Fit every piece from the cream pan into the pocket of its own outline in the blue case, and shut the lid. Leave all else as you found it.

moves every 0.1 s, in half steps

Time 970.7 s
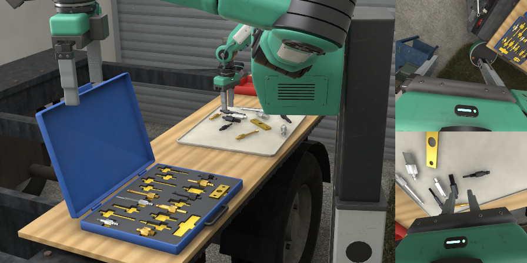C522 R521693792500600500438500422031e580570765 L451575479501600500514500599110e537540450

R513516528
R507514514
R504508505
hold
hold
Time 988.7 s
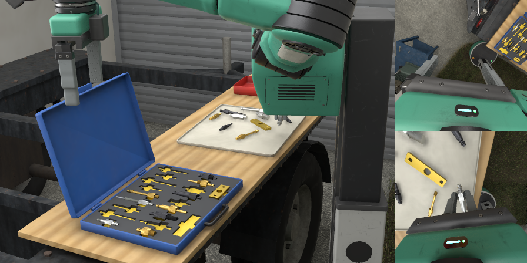C522 R568695761501600504597499477022e595552758 L451575479501600500514500599110e536540450

R440484423499526502500
R439496418499528502500
R437500414500528500500
R436500416500528500500
R436500416497528501500
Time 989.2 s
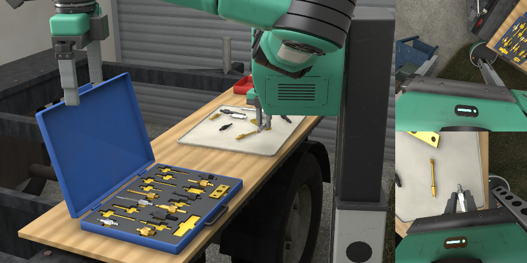C522 R548693736502600503586500450022e596562760 L451576479501600500514500599110e536540450

R437498417499528502500
R438498415499528502500
R437498414499528502500
R437500417500528500500
R438500415500528500500
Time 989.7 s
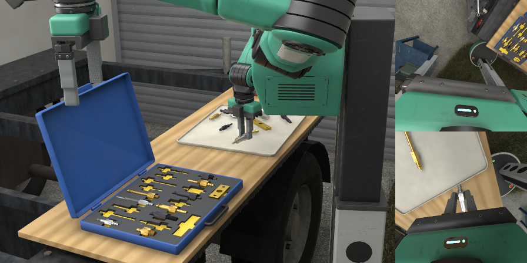C522 R530693712502600502570500429022e576576766 L451576479501600500514500599110e536540450

R439498413499528502500
R440498412499528502500e381554499
R444498414499528502500
R446498410499528502500
R451500406500528500500
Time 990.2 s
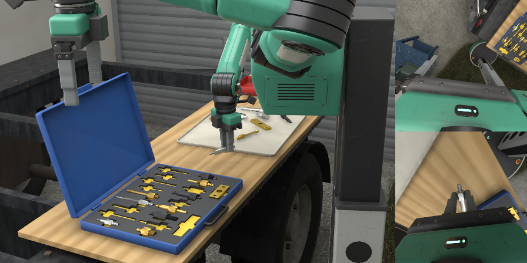C522 R515693690502600501551500414022e544592765 L450576479501600500514500599110e537540450

R451498406500528500500e386560459
R452498405499530502500e389556450
R455498407499528502500e401556443
R458498406499528502500e408556436
R456498405499528502500e414552430
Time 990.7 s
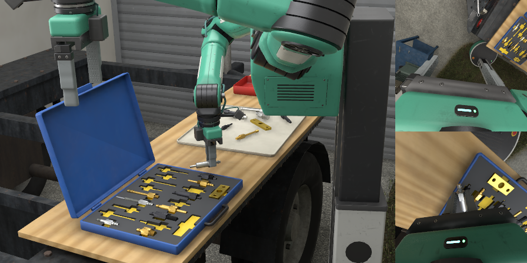C522 R502693663502600501526500403022e514609750 L450576479501600500514500599110e537540450

R455498407499528502500
R455500407499528502500
R456500405499528502500
R458498406500526500500e438540412
R456498405501528503500e440534409
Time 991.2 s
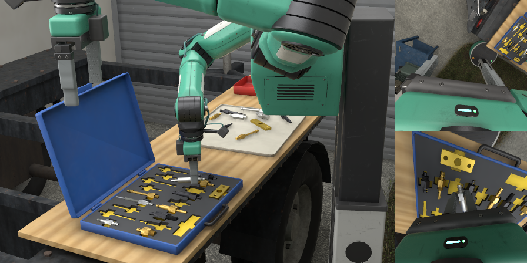C522 R488693634502600500496500400022e495622727 L450576479501600500514500599110e537540450

R455498407501528503500e450532411
R455498407499528502500e459530409
R457498408499528502500
R459498409499526502500
R459498412499526502500
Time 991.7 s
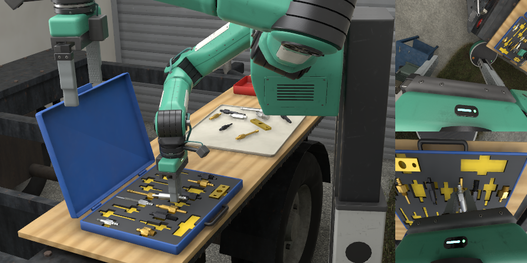C522 R477693610501600500472500404022e484631702 L450576479501600500514500599110e537540450

R462498418499524502500
R468502432501520503500
R475508446501516503500
R482514458499512502500
R489518476499508502500
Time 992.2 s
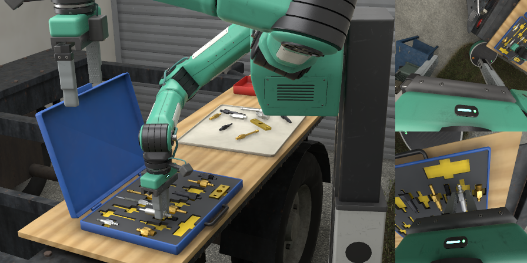C522 R467696591500600500455500411022e481635683 L450576479501600500514500599110e537540450

R497518491
R501510498
hold
hold
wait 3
R502496504
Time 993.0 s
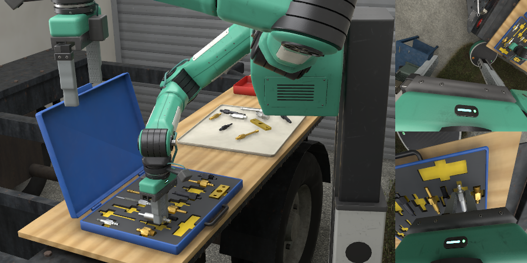C522 R467698590500600500454500411022e482636682 L450576479501600500514500599110e537540450

hold
hold
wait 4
R503506502
R503514502
R503512502
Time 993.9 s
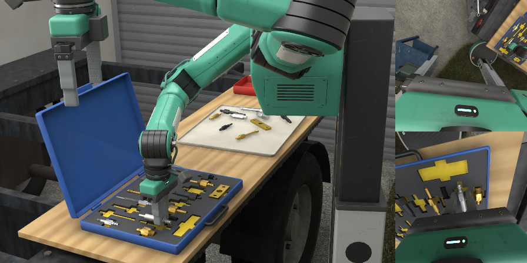C522 R467700590500600500454500411022e482636682 L450576479501600500514500599110e537540450

R502506501
R502504501
R502506501
R503506502
R503504502
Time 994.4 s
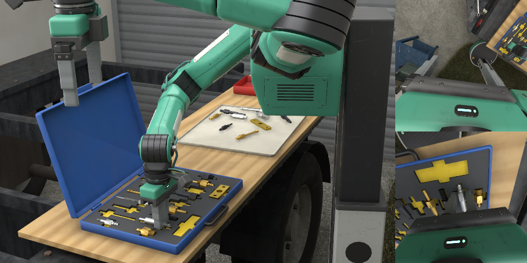C522 R467702590500600500454500411022e483637681 L450576479501600500514500599110e537540450

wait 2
R502498501
hold
R502498501500500500510
R502498501500500500505
hold
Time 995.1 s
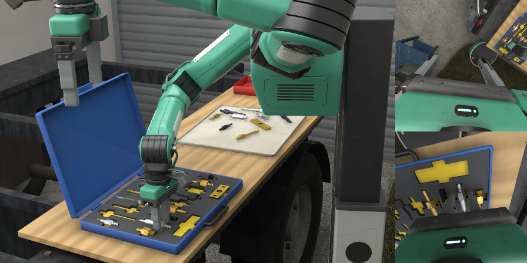C522 R467703590500600500454500411032e483637681 L451576479501600500514500599110e537540450

hold
hold
hold
R502484504
R505468508500502500509
R510456518500504500500
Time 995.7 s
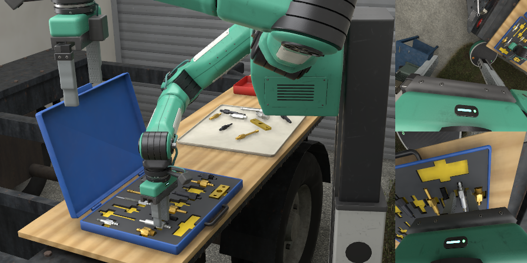C522 R467699591500600500453500412028e482636682 L450576479501600500514500599110e537540450

R516452534500504500500e493480536
R528464561500506500500e504484560
R538482584500508500500e521494582
R545494596500508500500e533498593
R546498599500508500500e539494594
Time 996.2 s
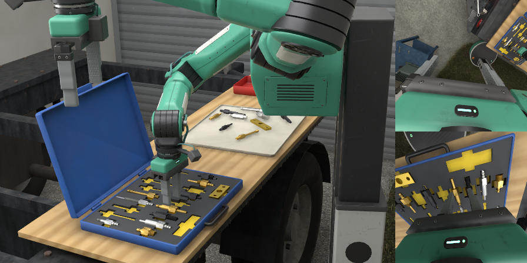C522 R475692609499600500448500415036e486633701 L450576479501600500514500599110e537540450

R545498596500510500500
R546500599501510498500
R544500598501508498500
R546500599500508500500
R547500600500508500500e565470587
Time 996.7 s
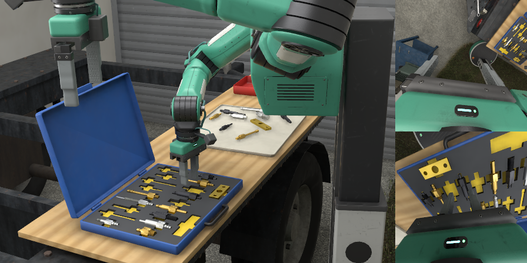C522 R487692636499600500441499419036e502630727 L450576479501600500514500599110e537540450

R546500599501508498500e566462586
R543498599501510498500e574458584
R544498598500510500500e582454579
R546500599500508500500e587446575
R546500599500508500500e591440569
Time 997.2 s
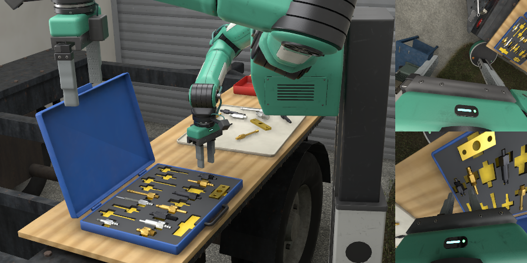C522 R498692660500600500435500424036e524617750 L450576479501600500514500599110e537540450

R546500599500510500500e594434561
R546498599500510500500
R546498599501508498500
R544500598501508498500
R543500599500510500500
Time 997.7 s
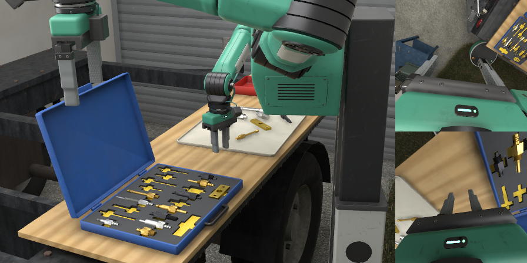C522 R511692690500600500428500431036e551598764 L451576479501600500514500599110e537540450

R546500599500510500500
R547500597500508500500
R545498596500508500500
R544498598500510500500
R544500598500510500500
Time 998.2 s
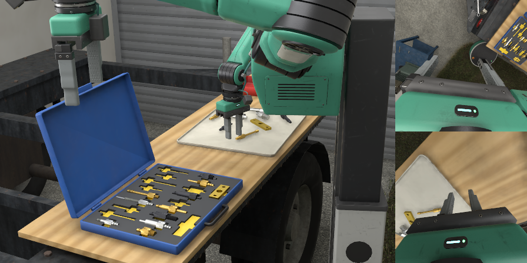C522 R523692717500600499422500437036e573576767 L451576479501600500514500599110e537540450

R544500598500508500500
R544500598502508501500e549450487
R545500596503508499500e545460486
R546498599500510500500
R544498595500510500500
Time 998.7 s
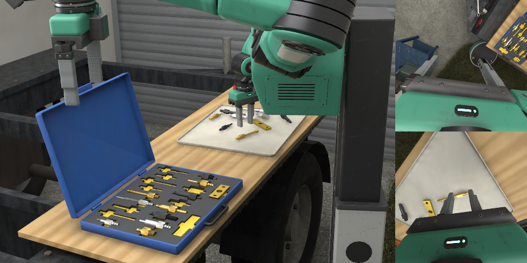C522 R534692742500600500418500443036e587562763 L451575479501600500514500599110e537540450

R544500598500508500500
R544500595500508500500
R542498594501508498500
R538500584501508498500
R536502573502508501500
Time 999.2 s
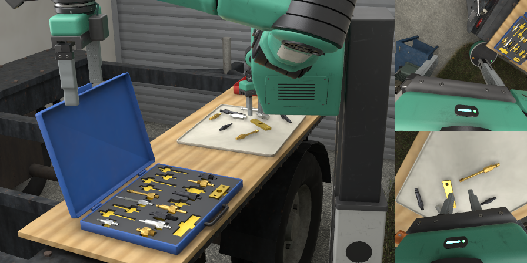C522 R546692771501600500413500451036e590556761 L451576479501600500514500599110e536540450

R528508556
R522514543500504500500
R513518528
R507518514
R504510505
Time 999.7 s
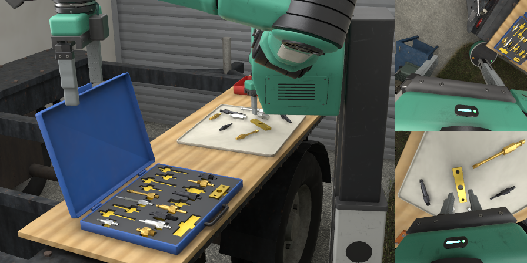C522 R551696781500600500411500454036e588558762 L451576479501600500514500599110e536540450

hold
hold
R502498497500502500500
R501498498
hold
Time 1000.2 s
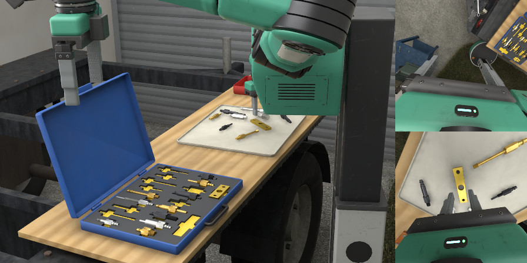C522 R551696781500600500411500455036e588559762 L451576479501600500514500599110e537540450

hold
hold
hold
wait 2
R502500497
hold
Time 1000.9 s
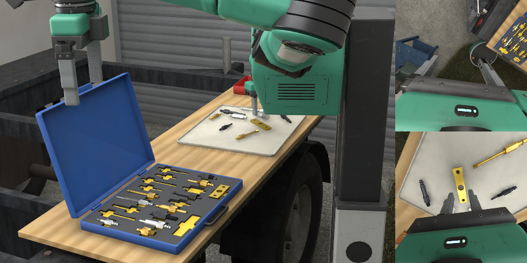C522 R551696781500600500411500455036e588559762 L451575479501600500514500599110e537540450

hold
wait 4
R502516497502500501500
R502532497
R502538497
R504534500
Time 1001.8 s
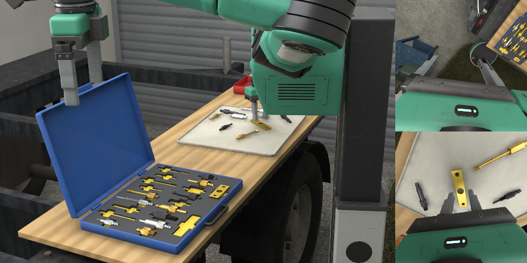C522 R551702781500600500411500455036e584563764 L451576479501600500514500599110e536540450

R503526499502500501500
R503516499
R503508499
hold
R501498498
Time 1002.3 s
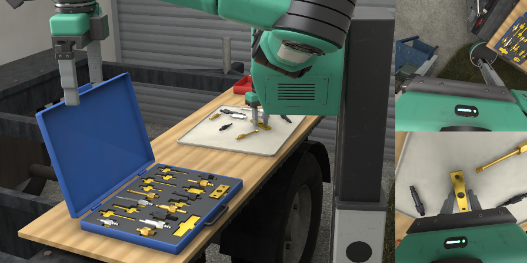C522 R551707781499600501411500455036e582566765 L451575479501600500514500599110e537540450

R501498498500500500464
hold
hold
hold
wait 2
R503484499
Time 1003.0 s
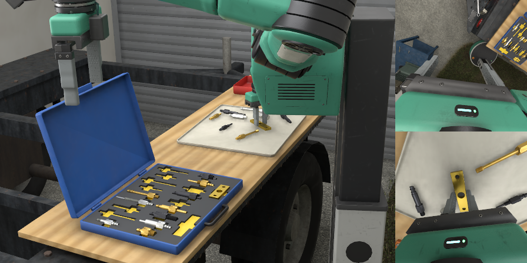C522 R551707781499600501411500455026e582566765 L451575479501600500514500599110e537540450

R501466498500498500500e524480492
R498450492500492500500
R494442480500486500500
R484448454500478500500
R471464427500472500500
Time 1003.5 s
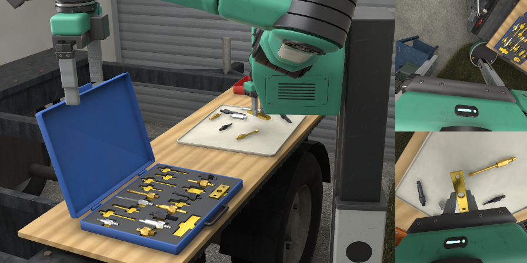C522 R548694773500600501418500443026e589557762 L451575479501600500514500599110e537540450

R465482411500470500500
R462494404500468500500
R461500401498468499500
R462500400497468501500
R462498400499468502500
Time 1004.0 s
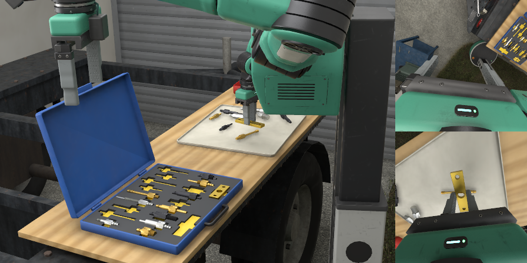C522 R537693747500600501439500421026e586559763 L451576479501600500514500599110e536540450

R461498401499468502500
R461498401498468499500
R461498401498468499500
R461498401499468502500
R463498402499468502500
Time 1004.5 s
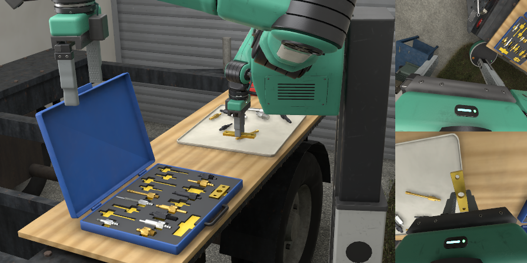C522 R526693719499600500466500406026e576572766 L450576479501600500514500599110e537540450

R463498402500468500500
R461498401500468500500
R463498402498468499500e425580494
R462498400498468499500e412580489
R464498401499468502500e408578481
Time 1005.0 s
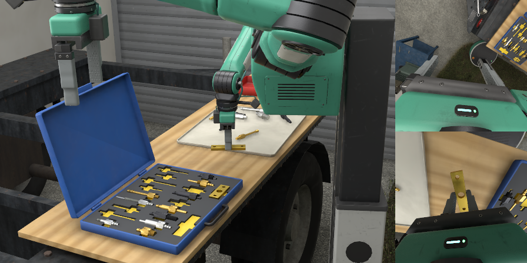C522 R515693692500600500496500400026e557594766 L451576479501600500514500599110e537540450

R466498402499468502500
R469498401500468500500
R468498398500466500500
R470498399500468500500
R470498402500468500500e399562435
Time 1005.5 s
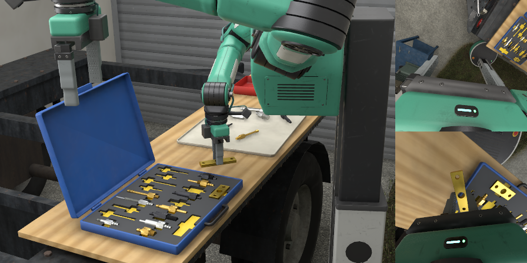C522 R506693664500600501527501404026e530616754 L450576479501600500514500599110e537540450

R470498399497468501500e399554425
R471498401497468501500e406546420
R473498402500468500500
R473498402500468500500
R471498401499468502500
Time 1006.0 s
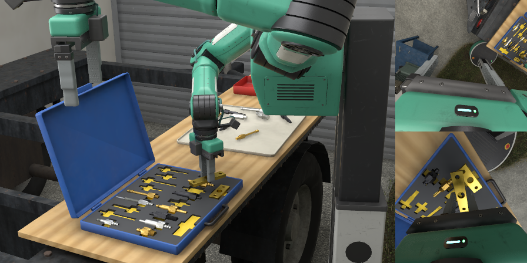C522 R498693636500600500556500417026e504629730 L450576479501600500514500599110e537540450

R470498402499468502500
R471498401498468499500
R473498402498470499500e435504401
R472496403499470502500
R471498408499470502500
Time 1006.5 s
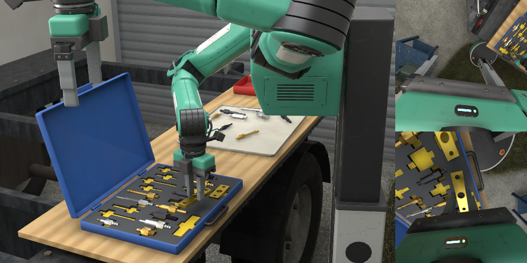C522 R489693608500600500578500438026e486633703 L450576479501600500514500599110e537540450

R476498415499472502500
R482502429499476502500
R485510443497480501500
R488516459498486499500
R495518478500492500500
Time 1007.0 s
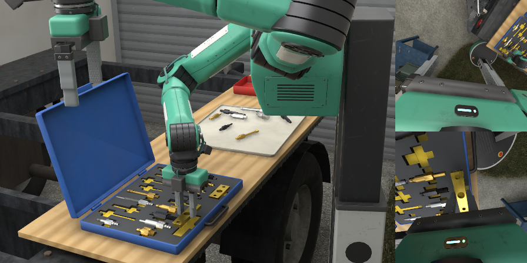C522 R484696591501600500589500454026e480633684 L450576479501600500514500599110e537540450

R498518492
R501510498
hold
hold
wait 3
R502496504
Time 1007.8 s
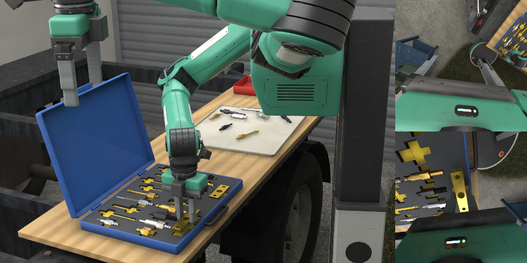C522 R484699590500600500589500454026e480634682 L450576479501600500514500599110e537540450

hold
hold
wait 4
R502504504499500502500
R502508504
R502508504497500501500
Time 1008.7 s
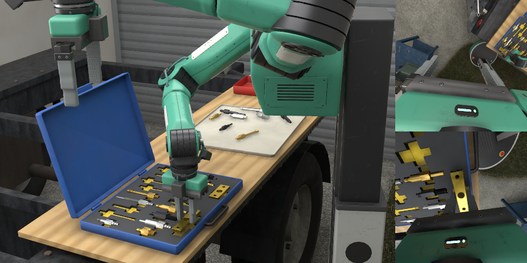C522 R484700591500600500589500454026e481634683 L450576479501600500514500599110e537540450

R502506501
R502506501
R502504501
R502502501
R503502502
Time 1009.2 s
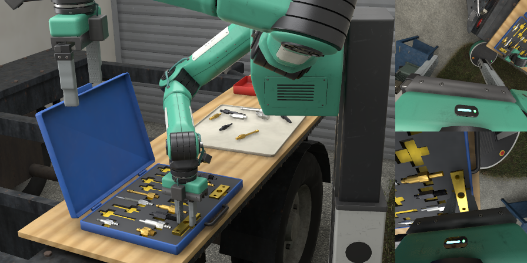C522 R484702591500600499589500454026e481635684 L450576479501600500514500599110e537540450

hold
R502498501
hold
hold
R503498502500500500510
R503498502500500500504
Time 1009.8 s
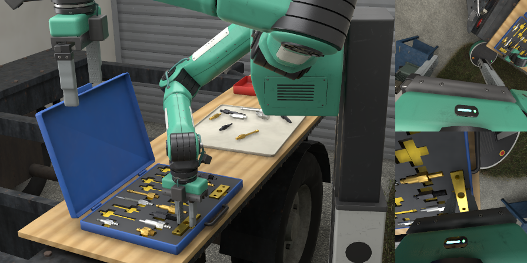C522 R484702591500600499589500454034e481635683 L450576479501600500514500599110e537540450

hold
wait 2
R502500501
hold
hold
R502484504
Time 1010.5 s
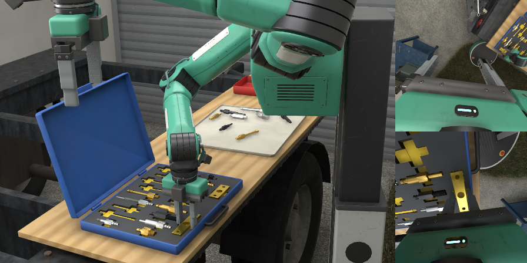C522 R484702591500600499589500454030e481635683 L451576479501600500514500599110e537540450

R503468507499502502500
R506456520501506503500
R511454538502512501503
R515466565500516500500
R520484587500520500500
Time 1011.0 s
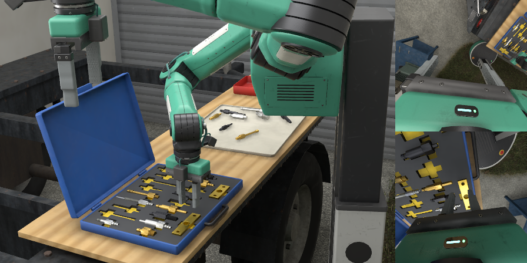C522 R486692599499600499585501447033e481632692 L450576478501600500514500599110e537540450

R524494599500520500500
R526498603501520498500
R526500603501522498500
R526500603500522500500
R528500604500522500500
